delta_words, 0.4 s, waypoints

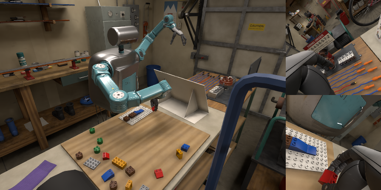R 83 585 968, 1 100 0, -27 0 96, 25, tips 16 26 124, 23 66 125, 6 66 125. L 307 250 1507, 0 100 0, -89 0 46, 96, tips 15 12 123, 21 -106 124, 4 -106 125. Base. Camera 657, 0 45 89, 100 -1 0

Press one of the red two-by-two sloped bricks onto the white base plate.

R left 38 away 35 ccw 18 close 15t504534486i498482494m499483492 L right 0 tipaway 0 B500500500
